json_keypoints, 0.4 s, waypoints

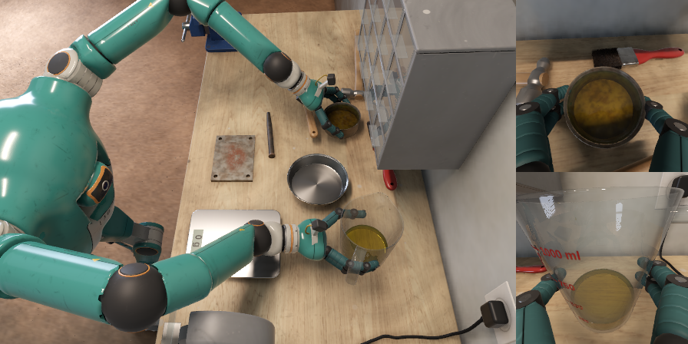R 768 -125 950, 98 7 -16, 7 -100 1, 102, tips 0 -61 145, 12 58 146, -12 57 147. L 752 253 915, 73 -12 -67, -16 -99 0, 95, tips 0 61 145, 12 -51 146, -12 -51 147. Camera 611 -464 1721, -8 55 -83, 100 4 -7
{"right": {"points": [650.3, -133.0, 969.3, 764.3, -64.5, 949.2, 772.5, -185.8, 949.9], "thumb": [0.0, -61.3, 145.4], "index": [11.5, 58.0, 146.5], "middle": [-11.5, 56.8, 146.8]}, "left": {"points": [664.7, 268.4, 995.8, 742.7, 196.9, 915.1, 761.5, 310.0, 914.7], "thumb": [0.0, 60.8, 144.9], "index": [11.5, -50.7, 146.3], "middle": [-11.5, -51.2, 146.5]}}

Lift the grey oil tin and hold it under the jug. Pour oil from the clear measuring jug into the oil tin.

{"right": {"points": [648.2, -134.3, 961.0, 762.6, -73.4, 939.8, 769.6, -179.8, 940.4], "thumb": [0.0, -30.5, 145.1], "index": [11.5, 36.5, 146.9], "middle": [-11.5, 35.3, 147.0]}, "left": {"points": [663.6, 267.6, 991.4, 742.8, 203.7, 910.6, 759.1, 301.8, 910.2], "thumb": [0.0, 54.6, 145.9], "index": [11.5, -45.1, 146.3], "middle": [-11.5, -46.2, 146.4]}}
